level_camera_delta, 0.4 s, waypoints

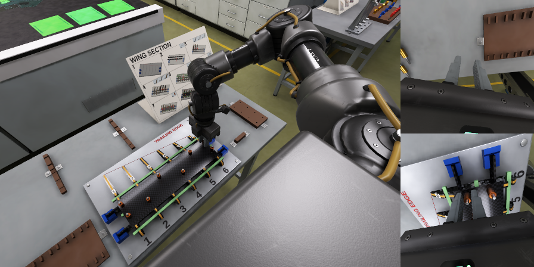R 14 601 426, 1 100 0, 68 0 -73, 17. L -550 542 -108, 0 100 0, 93 0 38, 26. Base. Camera 1515, 0 79 61, 100 0 0

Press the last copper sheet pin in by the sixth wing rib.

R501490500500500500511 L500500500 B500500500
